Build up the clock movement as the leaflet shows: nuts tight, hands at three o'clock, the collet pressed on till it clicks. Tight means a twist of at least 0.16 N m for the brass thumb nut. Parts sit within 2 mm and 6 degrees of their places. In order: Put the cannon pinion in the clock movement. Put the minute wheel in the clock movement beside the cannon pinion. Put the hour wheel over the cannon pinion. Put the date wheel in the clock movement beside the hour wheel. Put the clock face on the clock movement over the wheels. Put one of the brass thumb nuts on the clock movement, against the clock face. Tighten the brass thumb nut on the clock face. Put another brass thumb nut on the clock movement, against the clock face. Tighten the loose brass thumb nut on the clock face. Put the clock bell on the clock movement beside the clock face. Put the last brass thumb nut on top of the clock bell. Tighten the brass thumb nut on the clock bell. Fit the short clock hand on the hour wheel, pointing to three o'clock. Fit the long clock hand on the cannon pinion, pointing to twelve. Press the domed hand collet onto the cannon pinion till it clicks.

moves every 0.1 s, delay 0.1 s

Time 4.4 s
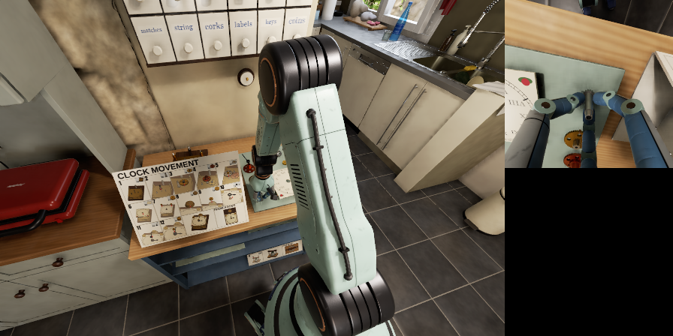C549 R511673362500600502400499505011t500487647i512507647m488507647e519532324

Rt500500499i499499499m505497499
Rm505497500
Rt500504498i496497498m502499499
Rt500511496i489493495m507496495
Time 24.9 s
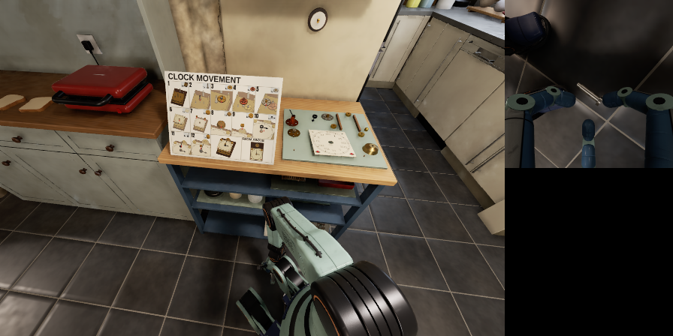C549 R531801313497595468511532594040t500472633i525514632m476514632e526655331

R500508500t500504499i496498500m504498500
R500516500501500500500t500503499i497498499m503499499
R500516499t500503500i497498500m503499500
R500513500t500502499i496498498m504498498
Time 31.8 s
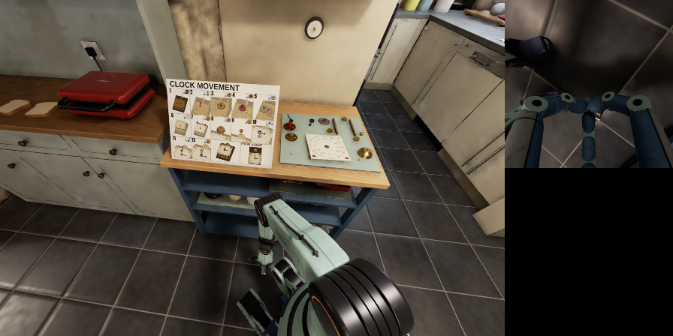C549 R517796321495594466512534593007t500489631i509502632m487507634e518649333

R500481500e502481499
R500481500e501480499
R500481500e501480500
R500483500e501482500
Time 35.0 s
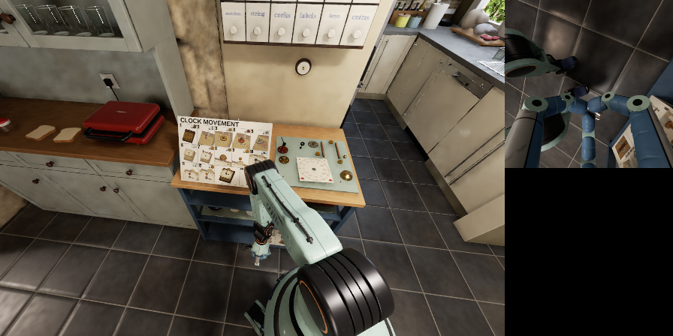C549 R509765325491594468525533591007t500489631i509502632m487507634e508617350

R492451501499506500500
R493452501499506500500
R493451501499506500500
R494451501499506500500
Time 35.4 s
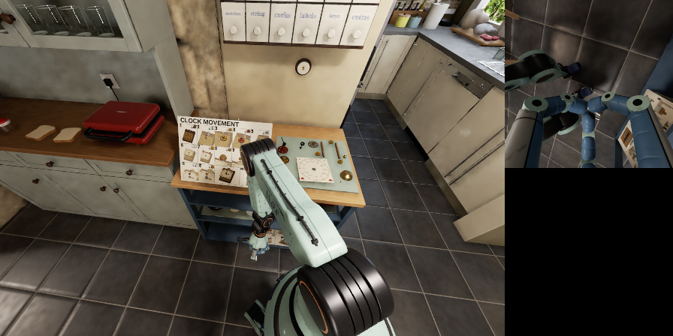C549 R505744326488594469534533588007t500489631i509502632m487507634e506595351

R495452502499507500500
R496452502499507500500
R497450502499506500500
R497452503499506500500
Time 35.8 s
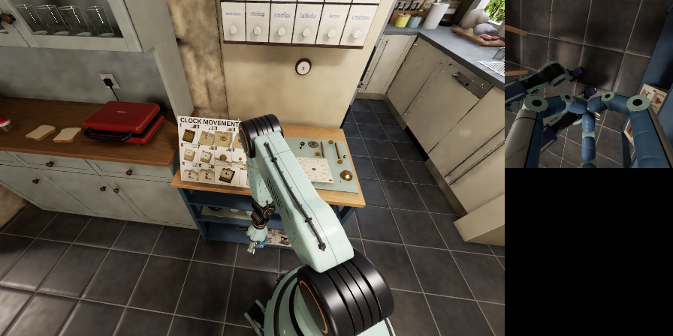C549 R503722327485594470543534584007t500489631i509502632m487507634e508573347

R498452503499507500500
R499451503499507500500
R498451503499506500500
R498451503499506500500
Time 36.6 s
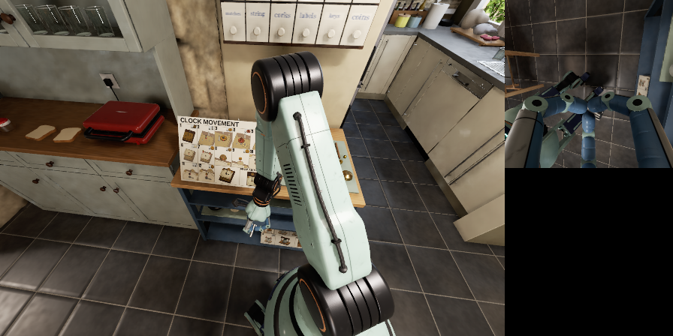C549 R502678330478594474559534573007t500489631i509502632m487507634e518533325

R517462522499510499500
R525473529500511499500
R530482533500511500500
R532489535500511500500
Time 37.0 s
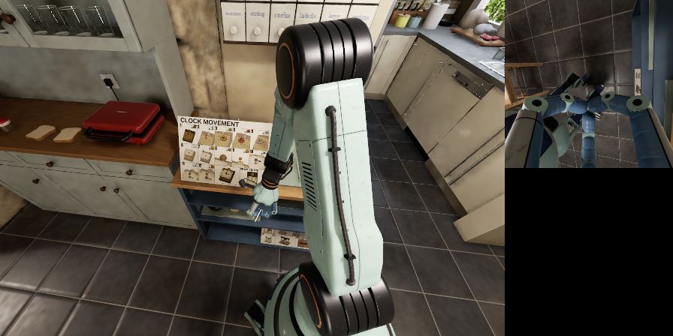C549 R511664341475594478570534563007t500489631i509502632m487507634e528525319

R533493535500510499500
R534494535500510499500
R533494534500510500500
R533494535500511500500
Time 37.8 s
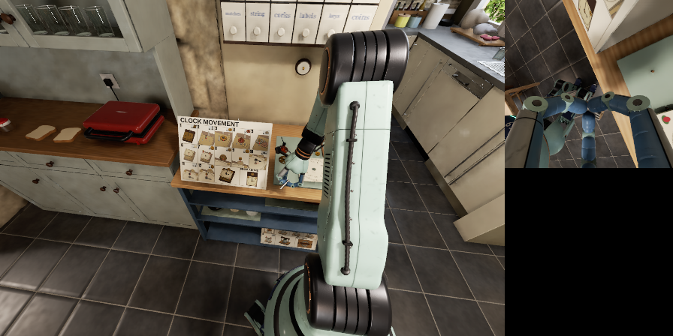C549 R539658372468594486586535538007t500489631i509502632m487507634e544533329

R514505538500508499500
R511507538501507500500
R508509536501506500500
R507509535501505500500
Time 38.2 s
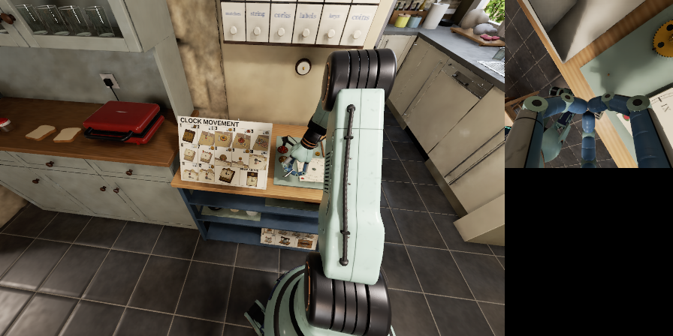C549 R545661389467594489590535528007t500489631i509502632m487507634e548542337

R506508532501505500500
R505506526501505500500
R503505518500503500500
R502503510
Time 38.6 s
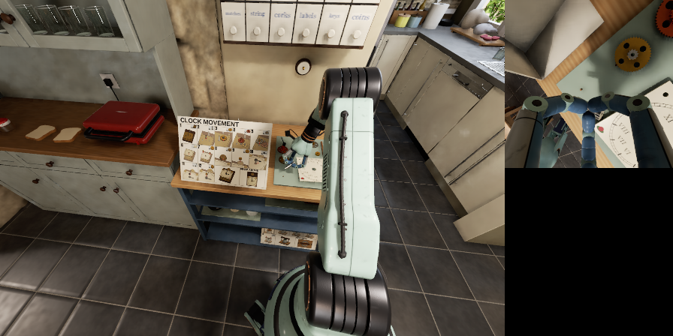C549 R547664402466594492591535521007t500489631i509502632m487507634e550551343

R500501503501501500500
hold
hold
hold
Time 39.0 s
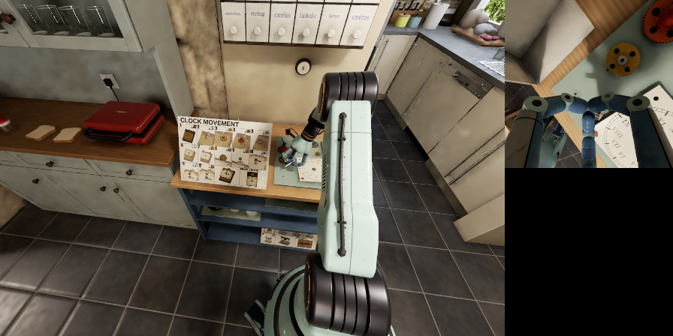C549 R547665404466594492592535520007t500489631i509502632m487507634e550551343

hold
R500507501500493500500
R500515501500486499500
R500519501500483499500
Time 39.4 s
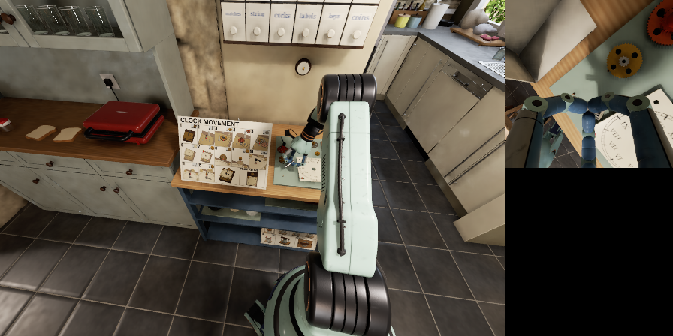C549 R547668404468594489589534530007t500489631i509502632m487507634e550554345

R500519502500484500500
R500516501500489500500
R500514500501494500500
R500510500
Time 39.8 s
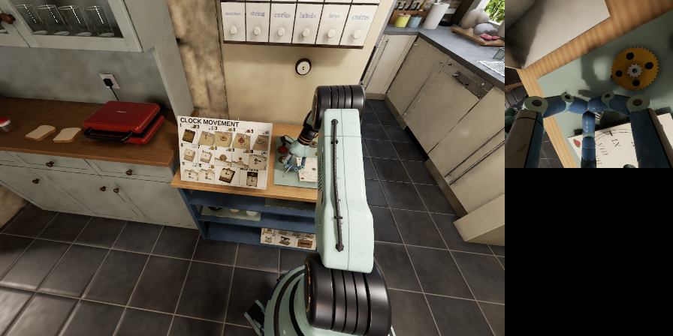C549 R547675404471594483582534545007t500489631i509502632m487507634e550561349

R500506501
R500503500
hold
hold
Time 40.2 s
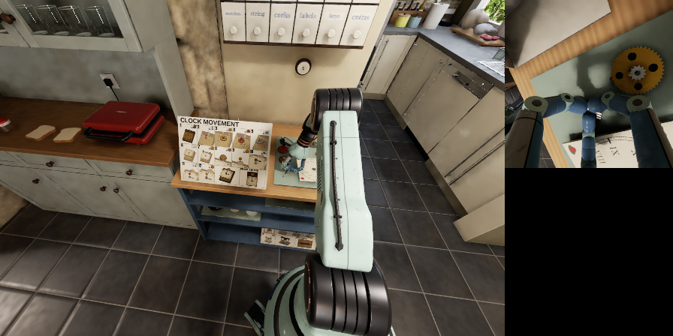C549 R547677404471594484582534546007t500489631i509502632m487507634e550562349

hold
hold
hold
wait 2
Ri497502499
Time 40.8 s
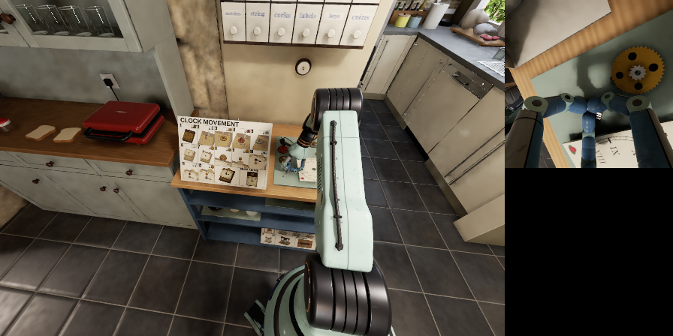C549 R547677404471594484582534546007t500489631i509502632m488507634e550562349

Rt500497501i501503500m502499498
Rt500495501i504505501m499501499
Rt500495501i505506501m498501499
Ri505505500m498502499
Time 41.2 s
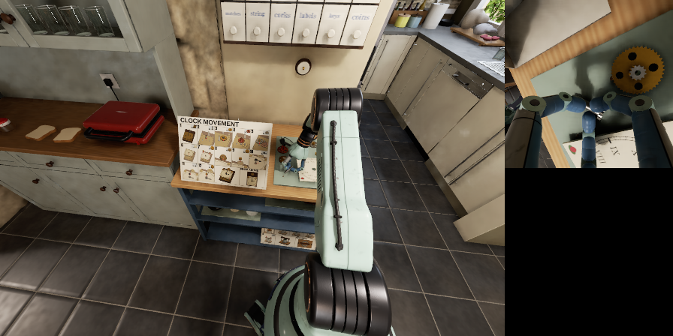C549 R547677404471594484582534546013t500485632i512506633m487507633e550562349

Ri503502500
R500499500m499501500
R500496500
R500492500
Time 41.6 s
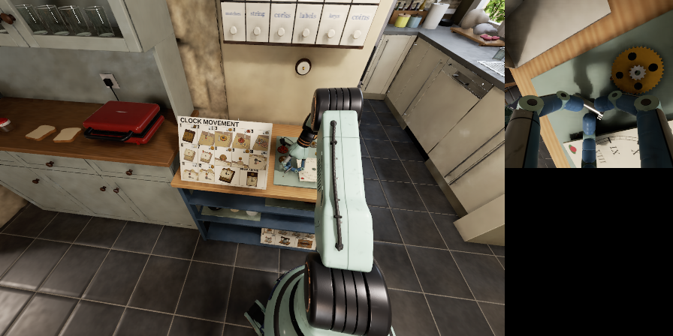C549 R547676404471594484582534546017t500484633i515508632m486509632e550561349

R500489500
R500490500
hold
R500499500
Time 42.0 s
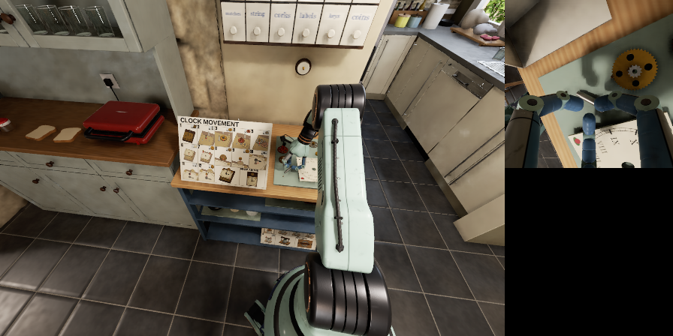C549 R547673404471594484582534546017t500484633i515508632m486509632e550559348

hold
hold
R500500500505488499500t500489501i509505500m491505500
R500499500510475498500
R499498499512467498500
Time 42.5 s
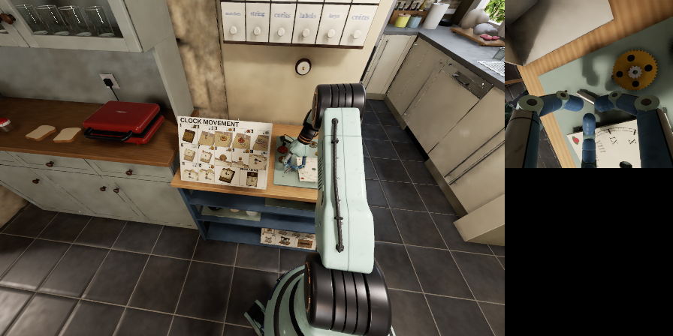C549 R548673404473595485576530558026t500478633i518510633m482511632e548557347

R499498499513462497500t500497499
R499499499512461496500i501501500
R499498499511460495500
R500498499510460494500
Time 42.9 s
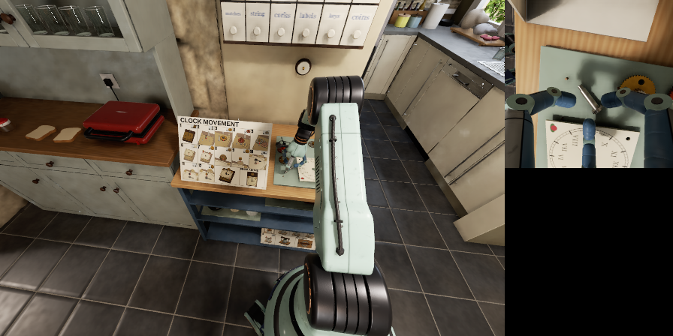C549 R547672404485599491532513594038t500473633i523513633m477514632e544552345

R500498499509460494500
R499499499507463494500
R499499499505469494500
R500499500502483496500
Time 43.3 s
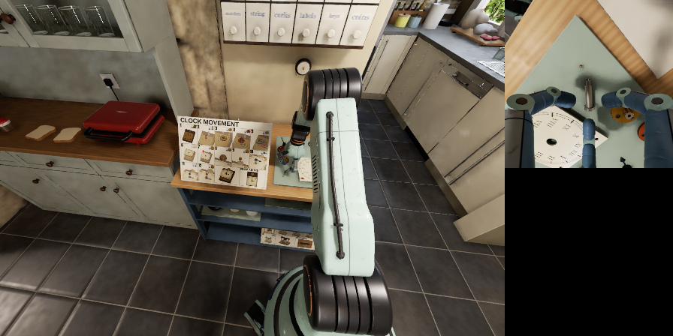C549 R548671404497600499475501597038t500473632i523513633m477514632e540548342

hold
R500500500500499500500
hold
R500500500
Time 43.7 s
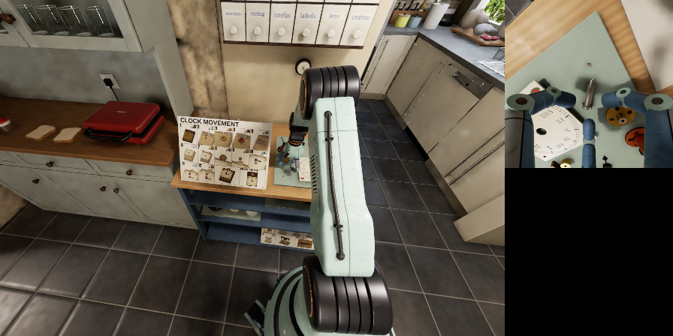C549 R548671404500600500465500594038t500473632i523513633m477514632e539548342

R500501500500500500500
R499502500500494500500
R498503500500487500500
R497504501500485500500
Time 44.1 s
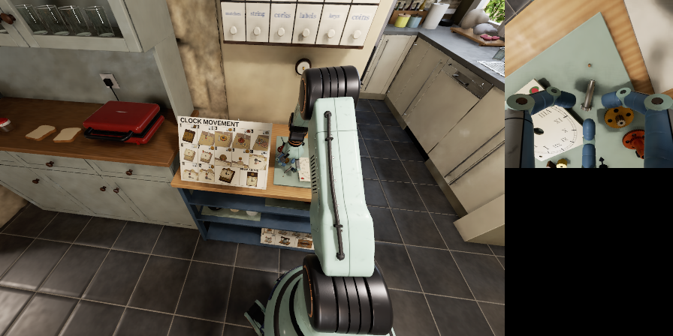C549 R547672404500600500456500590038t500473632i523513633m477514632e539548342

R497505501500485500500
R497507500500485500500
R498510500500486500500
R499513500500492500500
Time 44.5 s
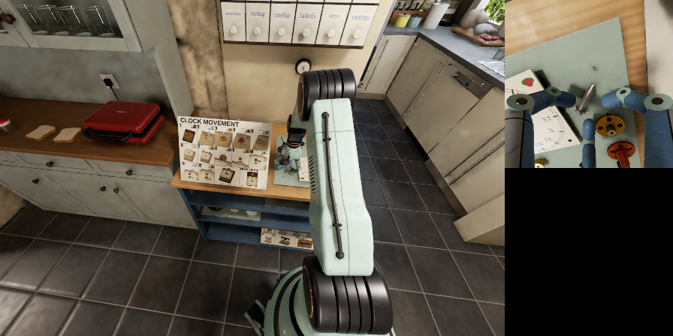C549 R546675404500600499437500578038t500473632i523513633m477514632e539550344

R499514500
R500512500
R500508500
R500504500
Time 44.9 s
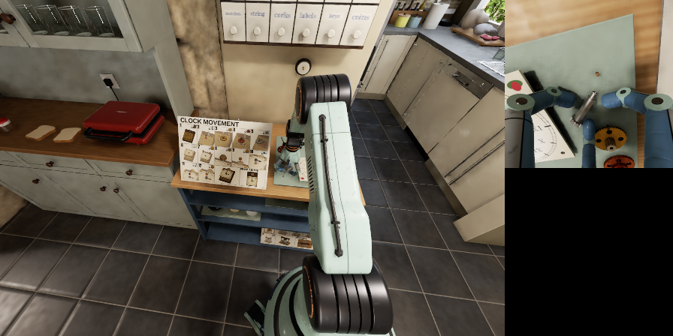C549 R546680404500600500436500577038t500473632i523513632m477513632e539553345

hold
hold
R500501500500500500500m499500502
Rt500501501
Ri501501501
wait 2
Rt500505500i496498500m504498501
hold
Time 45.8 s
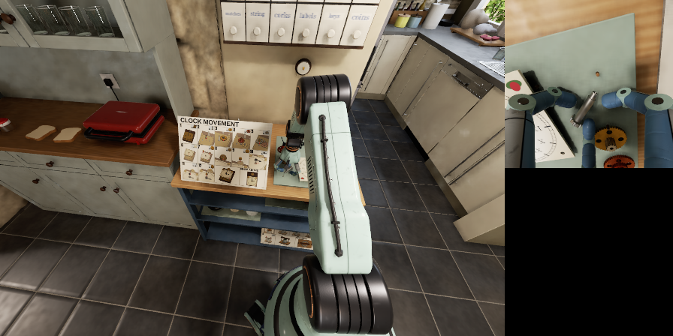C549 R546680404500600500436500577037t500474633i523514632m477513632e539553345

hold
Rt500503500i496497500m504497500
Ri496497500m504497500
Rt500503500i496497500m504498500
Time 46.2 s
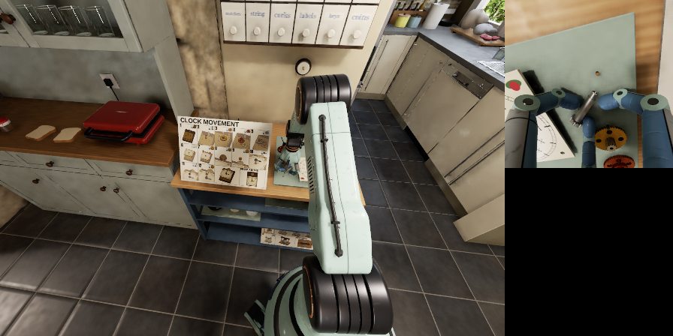C549 R546680404500600500436500577026t500479633i519511632m482510632e539553345

Rt500503500i496498500m504498500
R500500500t500503500i496498500m504498500
R500497500t500503500i496498500
R500494500t500504500i496498500m504498500
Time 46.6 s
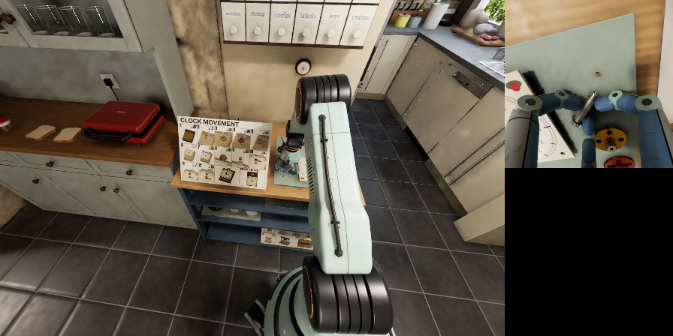C549 R546680404500600500436500577017t500482632i514508632m486508632e539553345

R500492500t500504500i496498500m504498500
R500490499t500504500i496498500m504498500
R500488499t500499500i496497500m499500500
R500487500t500501499i499499499m501498499
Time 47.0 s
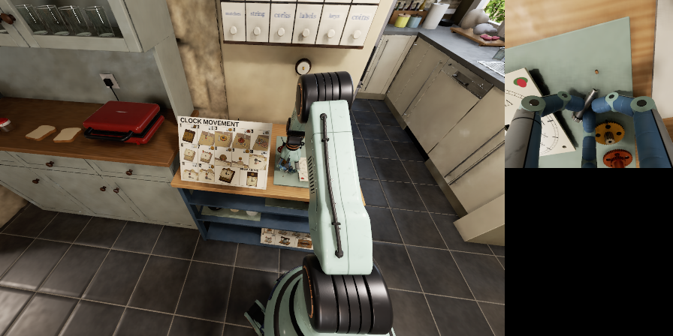C549 R546676404500600500436500577009t500486633i510506633m490507633e539550343

R500487500t500503497i498498497m504497496
R500491500t500505498i497498497m505497497
hold
Rt500503501i498499502m502499502
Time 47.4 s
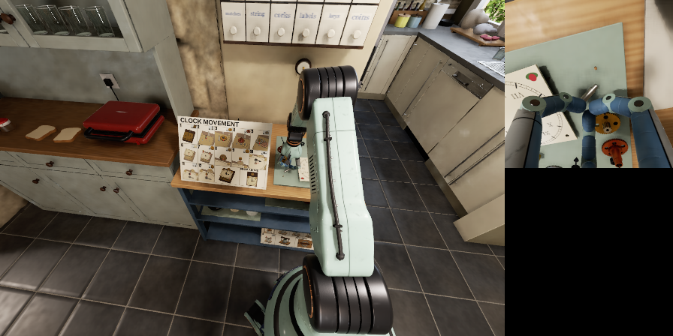C549 R546671404500600500436500577002t500489631i507504630m493504630e539548342

R500500500t500503502
Rt500503502i497499502m502499502
Rt500487500i513508500m487507500
Rt500483501i516509500m484509500
Rt500483501i515509500
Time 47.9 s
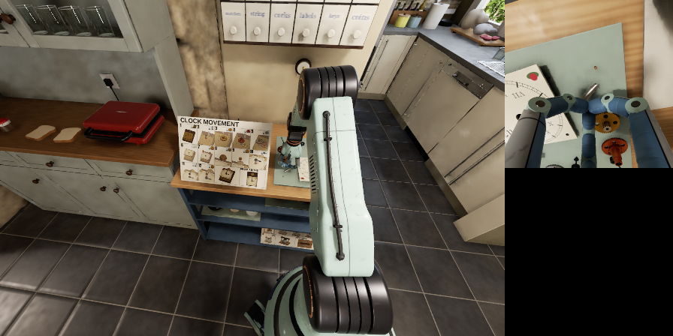C549 R546671404500600500436500577012t500485633i511506633m488507633e539548342

Rt500492501i509505500m492505500
Rt500497500
Rt500499499
hold
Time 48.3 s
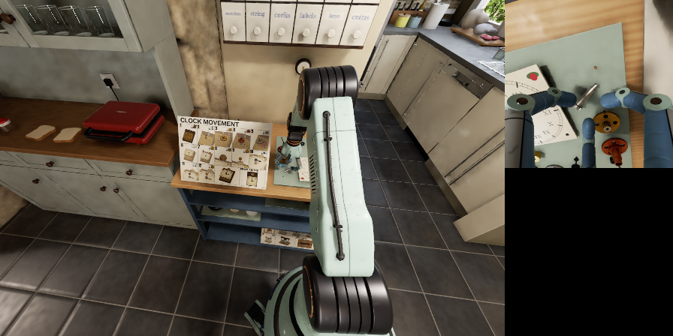C549 R546671404500600500436500577038t500473633i524513633m477513633e539548342

Rt500500499
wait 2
R500505501500507500500
R499511502500514500500
R499515501500512500500
R500517500500507500500
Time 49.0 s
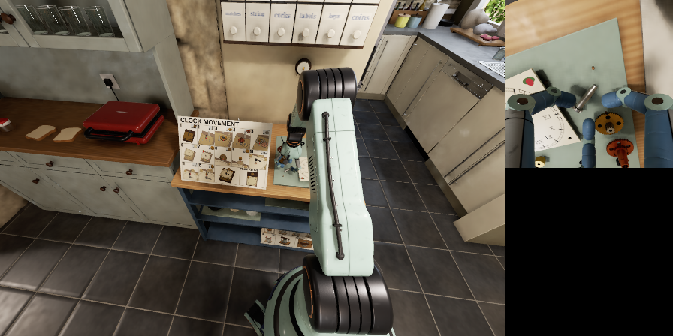C549 R546674404500600500446500584038t500473633i524513633m477513633e539551344

R500514500500503500500
R500509501
hold
R500501500
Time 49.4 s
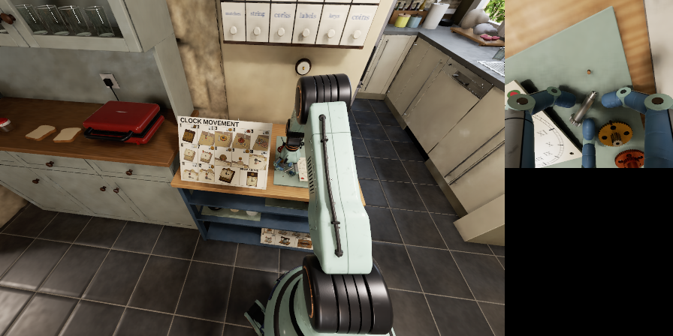C549 R546680404500600500450500586038t500473633i524513633m477513632e539554345

hold
hold
Rt500505500i496498500m504498500
hold
Rt500505500i496498500m504498500
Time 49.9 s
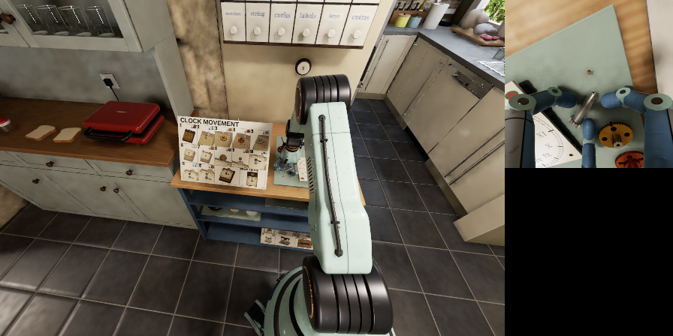C549 R546680404500600500450500586032t500476633i521512633m479512632e539554345

Rt500503500i496498500m504498500
Rt500503500i496498500m504498500
Rt500503500i496498500m504497500
Rt500503500i496498500m504497500
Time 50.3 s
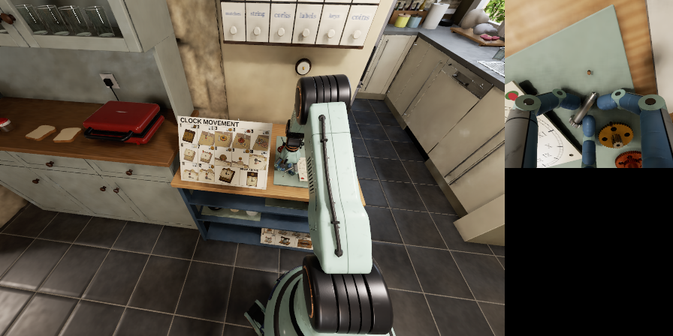C549 R546680404500600500450500586023t500480633i517510633m484510632e539554345

Rt500504500i496497500m504497500
Rt500504500i496497500m504498500
Rt500504500i496497500m504498500
Rt500499500i495497500m504498500
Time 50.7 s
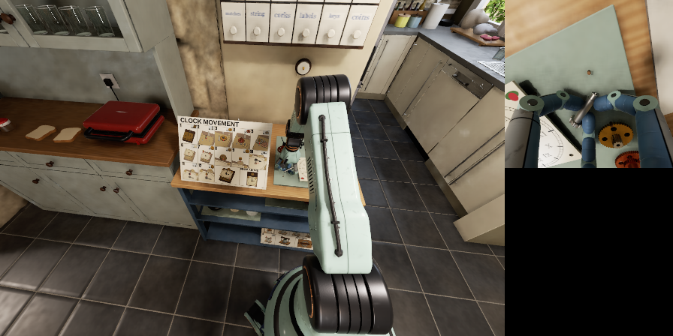C549 R546680404500600500450500586014t500484633i513507633m488507633e539554345

Ri495497500m499500500
Rt500501499i499499499m500499499
R500500500t500505498i499499498m502498498
R500498500t500507496i497498496m506496496
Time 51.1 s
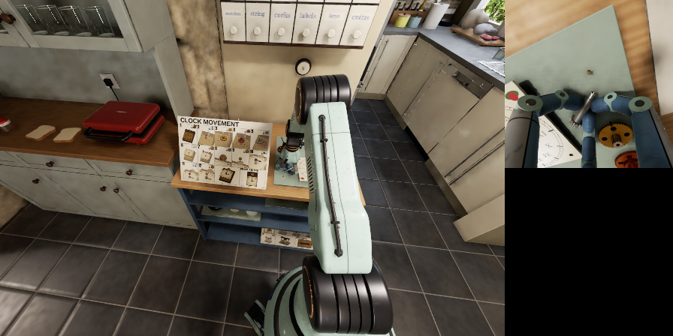C549 R546680404500600500450500586012t500483633i510506633m489507632e539554345

R500495500t500507496i495496495m507495495
R500492500
R500490500i496495497m504496497
R500488500i498496499
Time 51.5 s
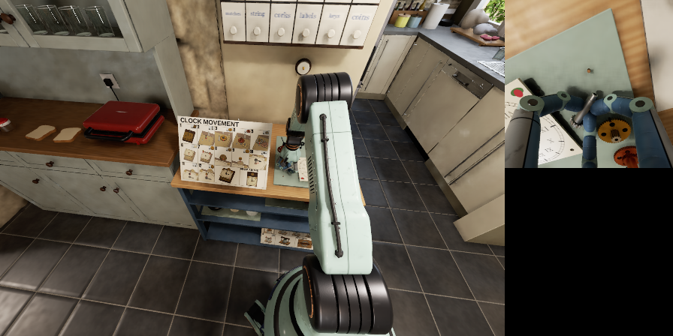C549 R546676404500600500450500586007t500484632i508506630m492506630e539551344

R500486500m502496498
R500485500
R500487500
R500492500
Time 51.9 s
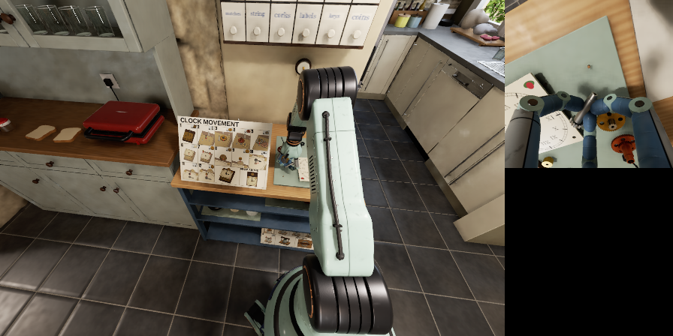C549 R546670405500600500450500586007t500484632i508506631m492506631e539548342

hold
Rt500507496i498495498m501495498
hold
hold
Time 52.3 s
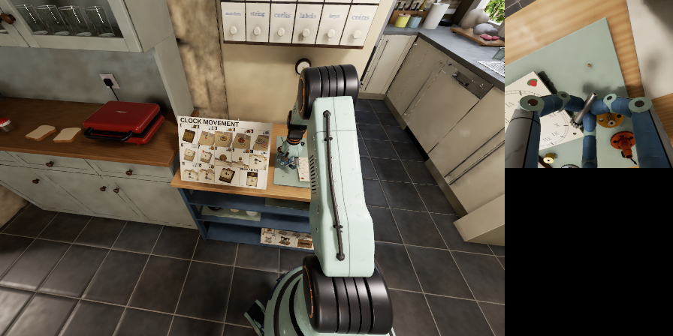C549 R546670404500600500450500586007t500484633i508506631m492506631e538547341

R501500500500501500500t500506496i496496496m504496497
R502500499 B500499502
R503500498 B500499504
R504500498500501500500 B501499505
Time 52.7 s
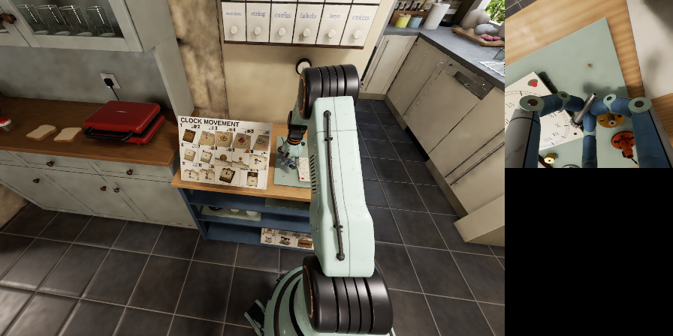C549 R546670404500600500450500587007t500484632i507506631m493506630e539547341

R505500498 B501498506
R506500498500502499500 B501497508
R508500497 B501497509
R509500496500502500500 B501497511
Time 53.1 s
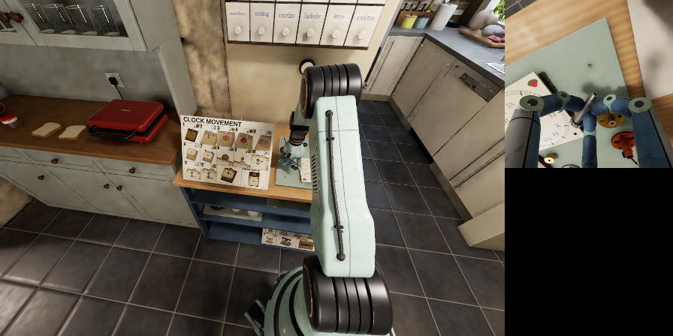C549 R549670403501600500452501588007t500484632i507506631m493506630e540547341

R509500495500503500500 B502496512
R510500495500503500500 B502496513
R511500495500503500500 B502495514
R512499494500503500500 B502495515
